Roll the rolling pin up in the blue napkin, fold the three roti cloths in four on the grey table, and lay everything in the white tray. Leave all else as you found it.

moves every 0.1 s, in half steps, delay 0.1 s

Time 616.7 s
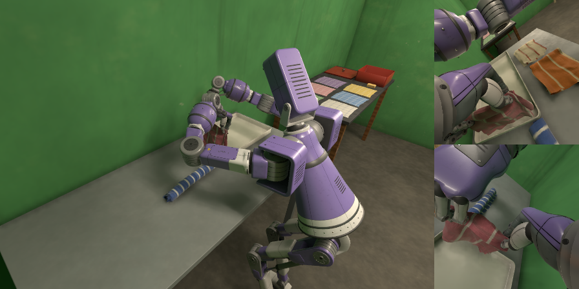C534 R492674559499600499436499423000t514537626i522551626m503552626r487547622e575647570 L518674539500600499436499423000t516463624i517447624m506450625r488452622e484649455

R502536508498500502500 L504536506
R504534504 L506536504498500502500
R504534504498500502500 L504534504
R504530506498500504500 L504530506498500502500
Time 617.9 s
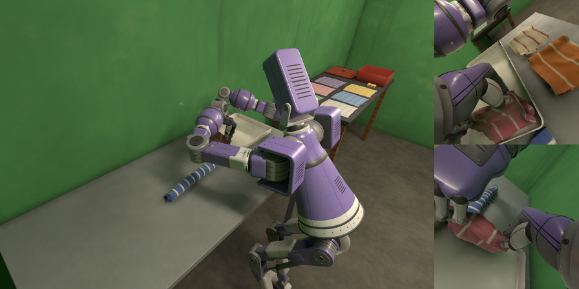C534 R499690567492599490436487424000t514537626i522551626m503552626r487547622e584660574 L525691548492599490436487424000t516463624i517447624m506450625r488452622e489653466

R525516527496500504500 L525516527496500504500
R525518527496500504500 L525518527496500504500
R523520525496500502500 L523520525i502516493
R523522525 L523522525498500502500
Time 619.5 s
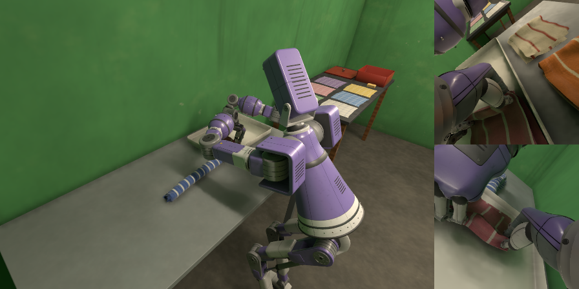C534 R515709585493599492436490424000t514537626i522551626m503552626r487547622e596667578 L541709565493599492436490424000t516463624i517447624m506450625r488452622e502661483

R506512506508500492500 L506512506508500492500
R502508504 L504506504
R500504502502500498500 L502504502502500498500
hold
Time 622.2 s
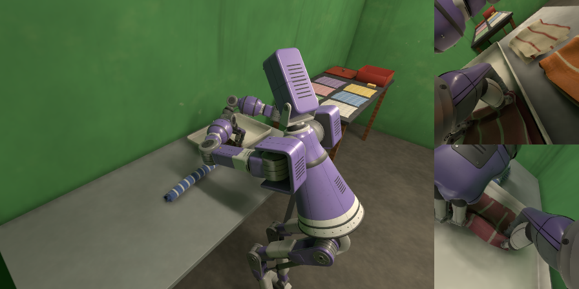C534 R516712587499600499434499425000t514537626i522551626m503552626r487547622e597666578 L542713566499600499434499425000t516463624i517447625m506450625r488453622e502667480

R508504508t502516494i499494497m501497497r500505500 Lt500489497i503504499m498499499r500493500
R510502510t501499498i499506499m501506499r500508500 L502502502t499504500i503491500m499491500r500488500
R512502512t500502499i499501499m501501499r500505500 L504502504t499500500i501496500m499494500r500493500
R508502510t500496499i499506499m501506500r500508500 L504502506t499507500i500490500m499489500r500492500
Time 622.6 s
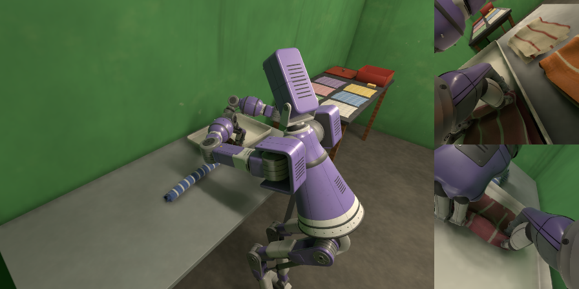C534 R518713588498600498434497425001t515538625i522554626m504554625r487552622e598667578 L542713566498600497434496425003t516463624i521445625m505446625r488446622e502666482

R506500506t500497500m500503500r500505500 L504502506502500500500t499504501i500497501r500496500
R504500504t500491499i499511499m500508500r500508500 L504500504t499510500i500493500m499487500r500492500
R504500504t500497500i500505500m500503500r500503500 L506500504t500504500i500498500m499492500r500496500
R504500504t500493500i500506500m500507500r500507500 L504502504500500498500t500507500i500491500m500488500r500492500
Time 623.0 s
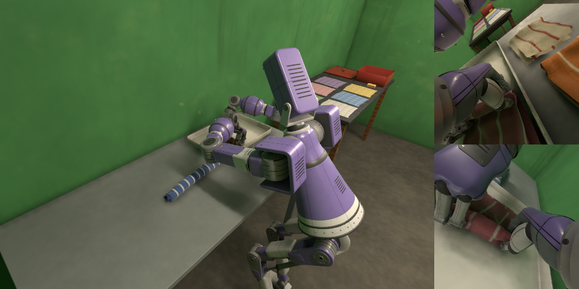C534 R519713590498600498434497425011t515534624i521560625m504560625r487559622e598667578 L543713567498600498434497425018t515469625i521438625m504436625r488438622e503666482

R504500504502500498500t500496501i501502501m500504500 L504502506t501502500i500496500m500498501r500496500
R504500504t500491501i500507501m500509501r500510500 L504500504t500507500i500491500m501497501r500492500
R504500504t500497500i500502500m500503500r500504500 L504500504t500503500i500494500m501502500r500497500
R504500506t500493500i500507500m500507500r500507500 L504500504502500500500t500507500i500490500m500496500r500493500
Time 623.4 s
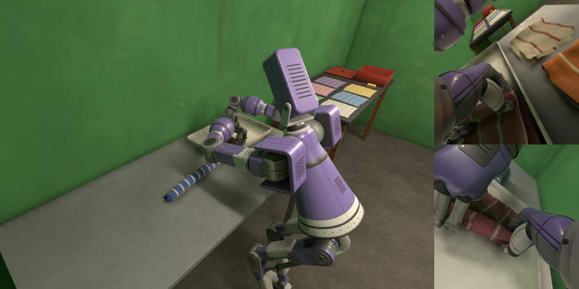C534 R520713590498600498434498425025t515527625i521567625m504567625r487567622e599666579 L544713568499600498434497425031t515475624i521431625m503428625r488430622e504666483

R504500504t500499500i500501500m500501500r501500500 L504500504t500503500i500497500m500499500r500498500
R504500504t500494500i500506500m500506500r500505500 L504500504t500506500i500496500m500494500r500494500
R504500504t500493500i500507500m500507500r500507500 L504500504m500496500
Lt500504500
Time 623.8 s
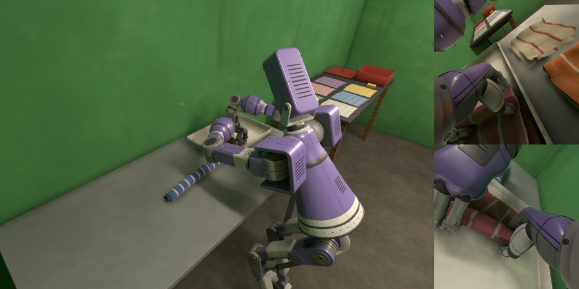C534 R521713591499600498434498425034t515522625i521572625m504572625r488572622e599666579 L545713569499600499434498425042t515481624i521423625m504425625r488425622e504666484

L502500502
hold
hold
R500494500502500498500t501498500i500502500m500502500r500502500 L500494500500500498500t500502500i500499500m500498500r500498500
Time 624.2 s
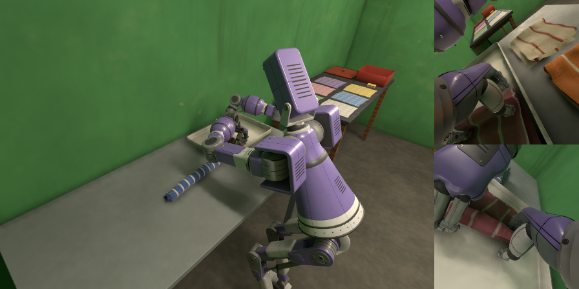C534 R521713592499600498434498425047t514516624i521578625m504578625r487579622e599666579 L545713570499600499434498425048t515485624i521422625m504422625r488421622e505666484

R500486500 L500488500502500498500i500498500r500497500
R500476500502498498500t500497500i500503500m500503500r500503500 L498476500502498498500t500503500i500497500m500497500
R500466500502498498500t500498500r500501500 L498466500502498498500i500498500m500499500
R500456498502498498500i500501500m500501500 L500456498
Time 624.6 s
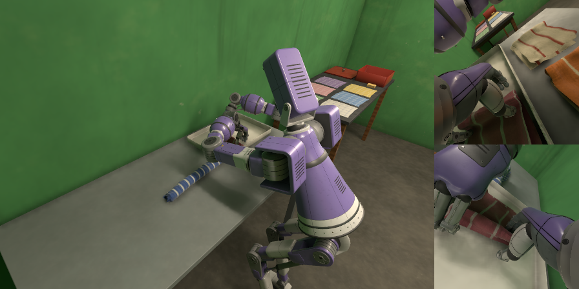C534 R521709592500600500434500425052t515514625i521581625m504581625r487581622e599665579 L545710570500600500434500424053t514487624i521419625m504419625r488419622e504666484

R500450498t500502500i500499500r500499500 L500448496t501499500r500501500
R500440496500498500500t500506500i500497500m500498500 L500440494500498500500t501494500i500503500m500501500
R500438492t500502500i500498500r500498500 L500438494t500497500i500502500m500502500r500502500
R500440492500498500500t500505500i500497500r500498500 L500442494500498500500t500495500i500503500r500502500
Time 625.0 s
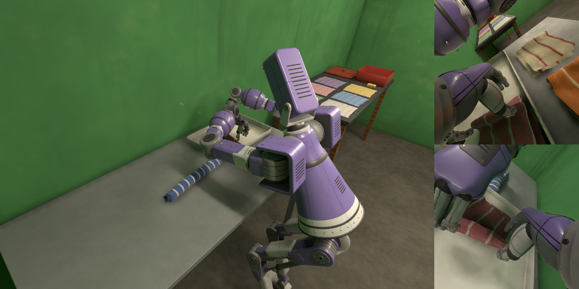C534 R521698591500600500435500424048t515516625i521579625m504580625r487581622e599661580 L545699569500600500435500424050t515485624i521420625m504420625r488419622e503661484

R500454494t500499500i500499500m500498500r500498500 L500452494t501487498i500508499m500505499
R500472496 L500472496t500498500i500501500m500501500
Lt500504500
L500500500
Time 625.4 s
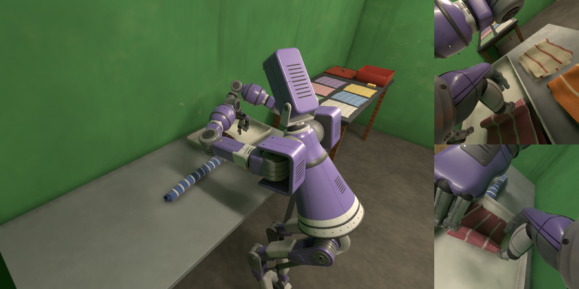C534 R521690590500600501436501424047t515516625i521578625m504578625r487579622e598657581 L545690568500600500436500424039t516478624i521425625m504423625r488421622e501656484

hold
Rt500502500i500498500m500498500r500498500 L500502500t500499500i500502500m500502500r500503500
R500510494t500505499i500497500m500499500 L498512500t500495500m500501500e496500496
R500520488498500500500t500502500i500498500m500498500r500498500 L494524500t500498500i500501500m500502500
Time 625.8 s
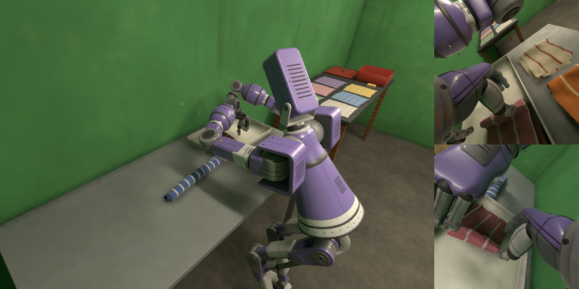C534 R521690590500600500436501424045t515517625i521577625m504577625r487578622e598657581 L545691568500600500435500424045t515483624i521423625m504423625r488423622e501656484

R503532484498502502500t500502500m500499500r500496500 L490534500t500499500i500501500r500503500
R503536482t501509499i500495500m500497500r500495500e522518501 L490542500500502500500t500491499i500506500m500503500r500504500
R503540482498502502500t500501500i500498500m500498500r500498500e518518501 L492542502t500499500i500502500m500502500r500503500
R501540484t500503500i500498500r500498500e512518498 L494542500t500497500i500502500r500502500
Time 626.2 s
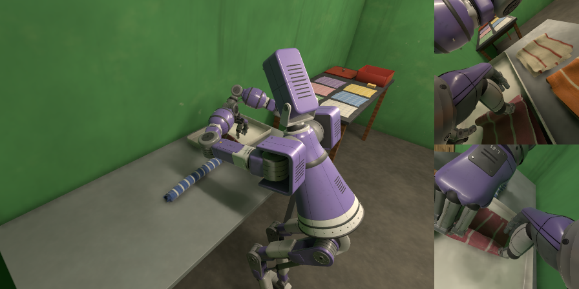C534 R522697587500600500435499424036t516523624i521573625m504575625r487573622e601661581 L544698568500600500435500424036t515477624i521427625m504425625r488427622e501659483

R498538488t501514497i500492498m500495499 L496538498t501487497i500508499m500506499
R496534494t500501500i500499500m500499500 L498534498t500500501i500501500m500501500
R496534496t500509498i500494499m500496499 L498532498t500491498i500506499m500503499
R496532496t499492502i500503501m500500501 L498530498t499508502i500497501m500500501
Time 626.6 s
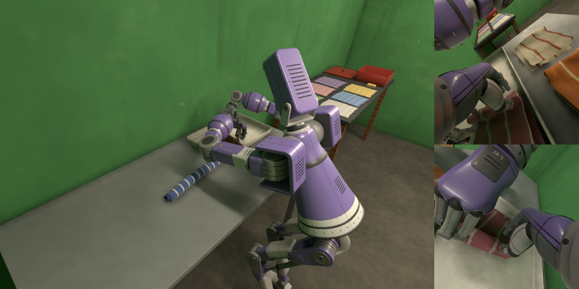C534 R521704584499600499435499424026t516529623i521569625m504572625r487572622e603664580 L543705568500600500435500424027t516472624i521431625m504429625r488428622e501663482

R498530496 L498528500
R498530496 L500524500
R500524498 L500518500t500503500
R500518500 L500514500
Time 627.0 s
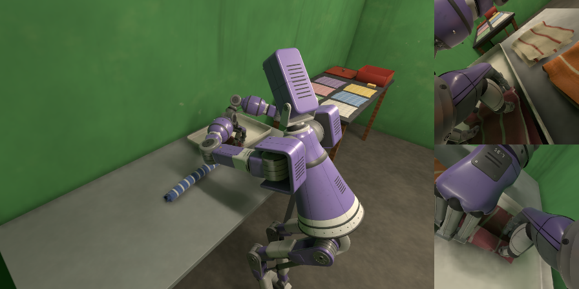C534 R521710584499600499435498424032t515524625i521571625m504571626r487572622e602667580 L543710568500600500435500424033t515477625i521429626m504429626r488428622e502666481

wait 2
L500500500
hold
R500500500
R500502500 L500502500
R500504500 L500506500
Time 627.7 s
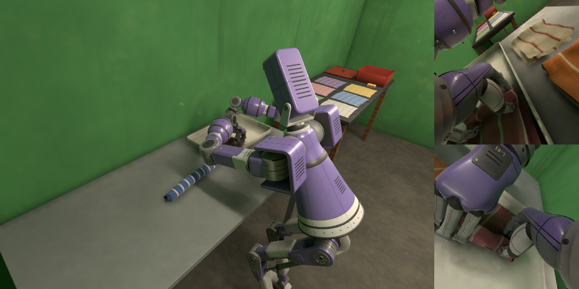C534 R521712584499600499435498424033t515523625i521571625m504571626r487572622e602668579 L543712568500600500435500424034t515478624i521429626m504429626r488428622e502667481

R500506500 L500508500
R500506500 L500506500
R500508500 L500508500i500499500m500499500
R500508500t500499500
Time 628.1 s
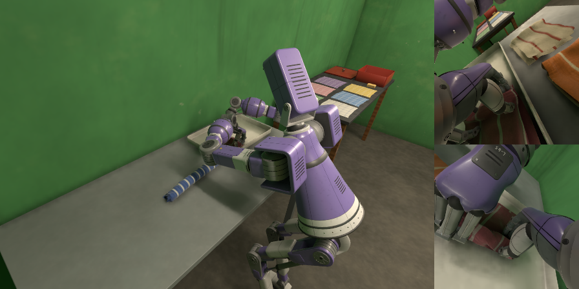C534 R521713584499600499434498424033t515523625i521571625m504571625r487572622e602669579 L543713568500600501435501424033t515478624i521430625m504430625r488428622e502668481

hold
Li500498500
hold
Rt500499500m500501500 Lm500498500
hold
Li500498500
Rt500496500i500503500m500503500r500502500 Lt501501500i500496500m500497501r500499500
R502506502m500504500 L500506500t501502500
R504506504t501495500i500503500m500504500r500503500 L502506502t501503500i500495501m500495501r500497500
R504504506t501493500i500504500m500506500r500503500 Lt501504500i500496501
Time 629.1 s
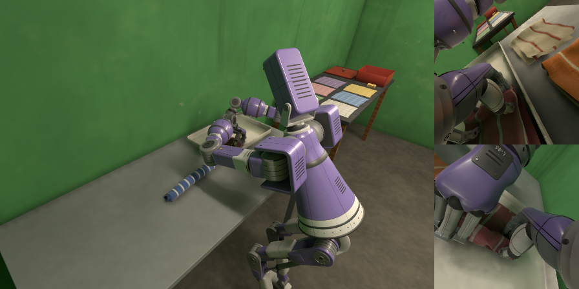C534 R521713584499600499435499424036t515521624i521573625m504573625r487573622e602669579 L543713568500600501435501424036t515478624i521427625m504428625r488427622e502668481

R504504506t501493500i500504500r500503500 L502506502t500505500i500495501m500494501r500497500
R504506506t500491500i500506500m499507500r500504500 L502506502i500495500
R506504506t500497500i500506500m499506500r500504500 L504506504t500505500i500494500m500494501r500498500
R506504506t499498500i500508500m499508500r500505500 Lt500502500
